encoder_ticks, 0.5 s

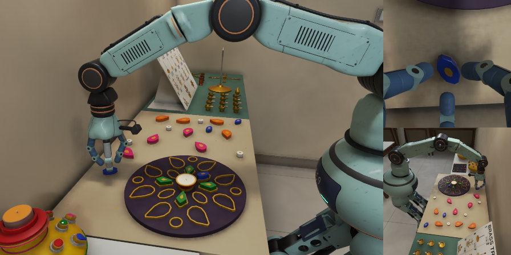R joints -1 59 53 0 59 -54, 646 17 799, 0 1 -100, 57 82 1, 34, tips 0 -25 146, 22 13 147, -22 13 146. Torso joints 249. Base. Camera 350 611 1209, 10 -90 -43, -99 -12 3
2033,2722,2647,2051,2720,1431,34,0,-25,146,22,13,147,-22,13,146,249,0,0,2048

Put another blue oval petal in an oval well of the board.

2033,2741,2641,2051,2707,1421,36,0,-26,146,23,14,147,-23,13,146,249,0,0,2048
